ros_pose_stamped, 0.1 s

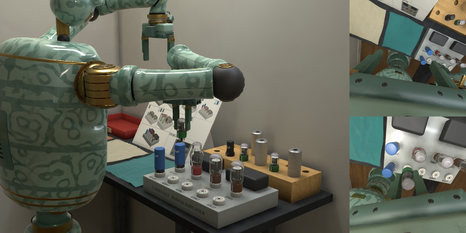R 368 -191 230, 1 0 -100, 44 -90 0, 26. L 442 34 414, 0 0 -100, 14 -99 0, 110. Base. Camera -570 -1339 624, 60 76 -24, 78 -62 0
right_pose: {position: {x: 0.3680, y: -0.1911, z: 0.2297}, orientation: {x: -0.974, y: -0.225, z: -0.007, w: 0.000}}
right_gripper: {position: 0.0264}
left_pose: {position: {x: 0.4425, y: 0.0341, z: 0.4143}, orientation: {x: 0.997, y: 0.072, z: 0.002, w: 0.002}}
left_gripper: {position: 0.1100}
base: {forward: 0.0000, left: 0.0000, turn_left: 0.000}

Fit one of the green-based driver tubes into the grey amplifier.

right_pose: {position: {x: 0.3589, y: -0.1942, z: 0.1956}, orientation: {x: -0.973, y: -0.229, z: -0.002, w: -0.001}}
right_gripper: {position: 0.0188}
left_pose: {position: {x: 0.4429, y: 0.0344, z: 0.4141}, orientation: {x: 0.997, y: 0.072, z: 0.002, w: 0.002}}
base: {forward: -0.0001, left: 0.0000, turn_left: 0.000}
